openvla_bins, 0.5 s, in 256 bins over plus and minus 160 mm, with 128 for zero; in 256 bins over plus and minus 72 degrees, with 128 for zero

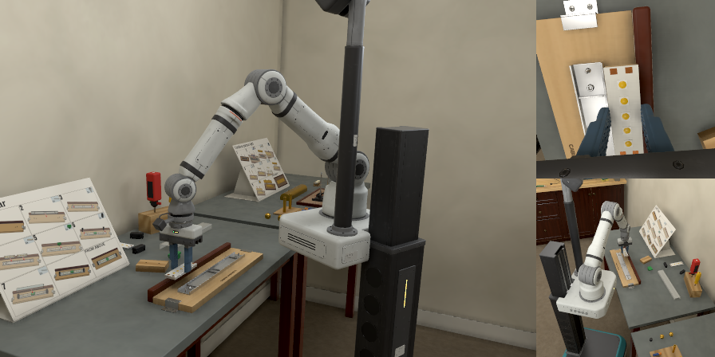R -242 244 1363, -3 98 20, -91 -11 39, 33. Base. Camera 587, 3 -98 -20

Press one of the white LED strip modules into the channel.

150 132 138 132 128 126 1 128 128 128
